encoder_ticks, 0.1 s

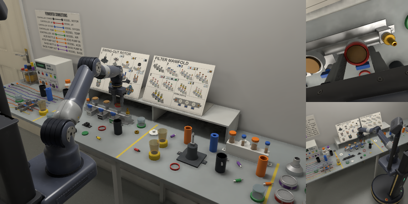R joints -17 65 42 0 73 18, 663 188 115, 0 0 -100, -1 -100 0, 48. Torso joints 576. Base. Camera -505 -830 853, 76 49 -43, 54 -84 -1
1852,2784,2525,2051,2882,2247,48,576,0,0,2048

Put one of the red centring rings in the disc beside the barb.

1852,2785,2523,2050,2883,2248,64,575,0,0,2048
